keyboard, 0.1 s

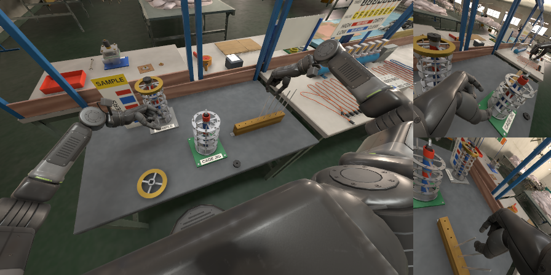R 312 407 553, -5 100 3, -83 -6 55, 11, tips 15 28 124, 15 65 125, 7 43 74, -10 40 66, -21 39 59. L -195 443 390, 81 58 -13, -15 0 -99, 29, tips 15 -16 125, 15 -76 125, 6 -44 74, -10 -40 66, -21 -39 60. Base. Head -21 54. Camera 684, 0 82 57, 100 0 0

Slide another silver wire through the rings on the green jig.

R> a1 f8 x1 thumb 0 1 0 index 0 -1 0
